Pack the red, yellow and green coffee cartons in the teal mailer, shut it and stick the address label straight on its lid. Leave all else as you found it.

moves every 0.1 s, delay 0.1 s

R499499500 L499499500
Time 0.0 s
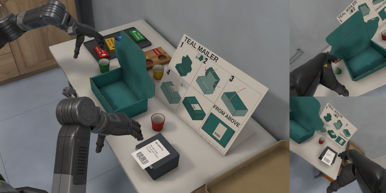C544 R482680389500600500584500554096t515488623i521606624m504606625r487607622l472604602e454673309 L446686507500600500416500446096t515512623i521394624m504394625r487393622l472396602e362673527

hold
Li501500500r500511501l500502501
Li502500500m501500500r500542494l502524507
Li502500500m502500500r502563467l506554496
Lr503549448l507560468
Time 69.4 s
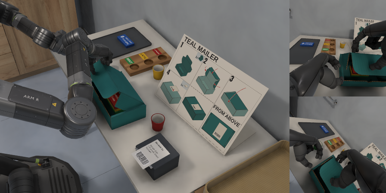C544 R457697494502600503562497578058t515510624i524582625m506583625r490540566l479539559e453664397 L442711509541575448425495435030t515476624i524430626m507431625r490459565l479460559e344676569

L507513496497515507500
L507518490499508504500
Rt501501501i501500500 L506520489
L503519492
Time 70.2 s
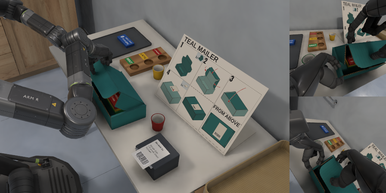C544 R457696494502600503562497578057t515511624i524583625m506583625r490540566l479539559e453664397 L445721506520575437412486455029t515476624i524432625m507431625r490459566l478461560e349673571

hold
Li499497501
Li499496501
hold
Rt499500500 Li498495502
hold
R500502498502501498500
R499505497505504495500 Li498494501
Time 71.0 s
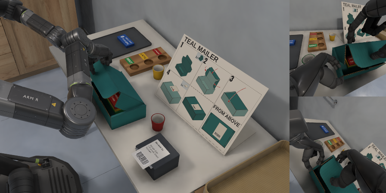C544 R457697494503600503562496578058t515511624i524583625m506583625r490540566l479539559e453665396 L445720506521575437412487455029t515476624i524433625m507431625r490459566l478461560e349673571

R498508495508506492500
R497510494511508490500i499500500
R498513495511507491500t501499500 Li499494502
R502516497509505492500 Li499494502
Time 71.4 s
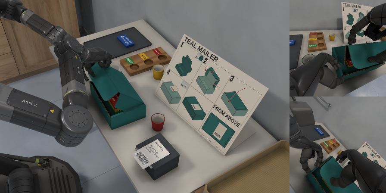C544 R457699493513598514567481572058t514511624i524584625m506583625r490540566l479539559e451669393 L445720506521575437412487455029t515476624i523432625m507431625r490459566l478461560e349673571

R507518501506502495500e493512492 Li499493502
R510520503503501497500e495508496 Li499493501
R511520504e496506498
R511521504501500499500t500501500e495507500
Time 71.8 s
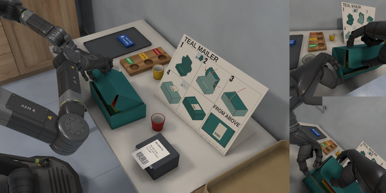C544 R459706495520596520568472568060t515508624i523584625m506583625r490540565l479539559e447675390 L445720506521575437412487455030t515476624i524431625m507431625r490459566l478461560e349673571

R507522501502500498500t500502500i501499500 Li499493501
R500521498503500497500t500504500
R494520494
R491517493499500501500
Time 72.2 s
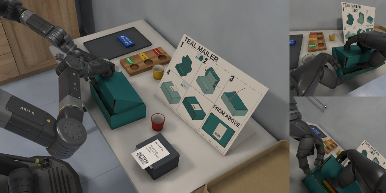C544 R460712495522595523567468567062t516507624i524585625m506583625r490540566l479539559e445678389 L445720506521575437412487455030t515476624i524431625m507431625r490459566l478461560e349673571

R490513491497500506500t499505500i500497500m500497499
R490507489498498513500t499509500i499493500m500493499r500500498l500500498
R490503486499497518500t499508500m501491499r500500497
R492501485500497521500t500505500i500496500m501494500r500500497l500500497 Li499492502
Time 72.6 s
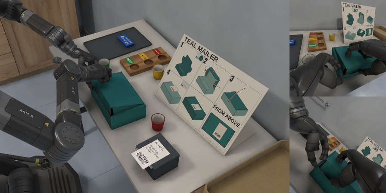C544 R455716492513597522569476569056t515513624i523583625m506585625r490540565l479539558e443680386 L445720506521575437412487455029t515476624i524431625m507431625r490459566l478461560e349673571

R495502488498498522500t500496500i500502500m500499500r500500502l500500502e508485488 L499504499
R498505491497499522500r500500502l500500502e509485495 L499495499
R501508495495499520500i500502500r500500502 L497485503
R502511497494500515500m500497500r500500501l500500501 L495475510
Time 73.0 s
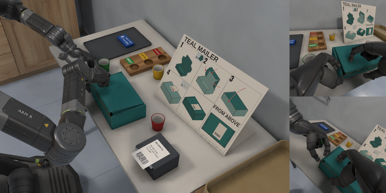C544 R452717488486597519571497571058t515511624i523583625m507585625r490540565l479539559e446675382 L444719506519576437412485455032t515476624i523426627m507431625r490459566l478461560e349673571

R501510499495500509500m500497501 L492472515i501504499e492476513
R499506499497500504500 L491476515i501506499e490476513
Rm499498501 L493484510i501506499
Rm499498501 L496491505
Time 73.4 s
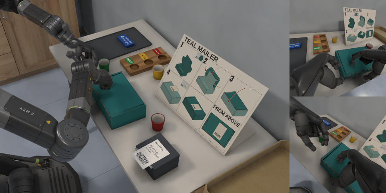C544 R453719487475596514570508571058t515511624i523583625m507584625r490540566l478539560e448673383 L441710512519576438412485455030t515476624i524429626m507431625r490459566l478461560e346664576

hold
hold
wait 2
R498488498t500503500i500497500m500496500 Lt500497500i500504500m500503500
R499473496498498500500t500509500i500491500m500491500 Lt500495500i500506500m500505500
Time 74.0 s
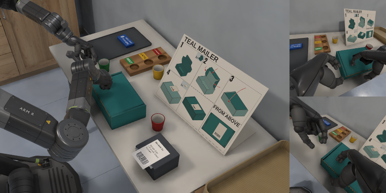C544 R453719487475596514570507571058t515511624i523583625m506584625r490540566l478539560e448673383 L441709512519576437412484455030t515476624i524431626m507431625r490459566l478461560e345663576

R503464489497492494500t500512500i500488500m500488500 Lm500505500
R507470479493484487500t500511500i500489500m500489500 Lm500501500
R510480468490476480500t500502500i500499500m500499500 Lt500494499i499504499m500503499r500500499l500500499
R512488461488470476500t500506499i500497500m500497499r500500498l501500498 L500499499t500499500i500501500m500501500r500501500l501500500
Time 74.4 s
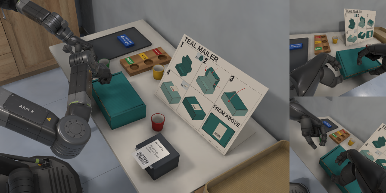C544 R455708482484599505561505579032t515523624i523570625m506570625r490540566l478539560e452664379 L441709512519576437412484455020t515471624i524437626m507436625r490459566l478461560e345663576

R514492455486466473500t500502500m500498500r500500501l501500500 L504499498503503500500i500499500
R515494452485463472500t500501500i500498500m500498500r500500501e499469465 L509498497507507501500t500501500
R514496451483462472500t500505499i500497499m500496499r500500499l500500499e496470464 L516497495512512502500
R515499451481463472500t500501500i500499500m500499500r499500500l499500500e493473465 L521496494515515503500r500499500
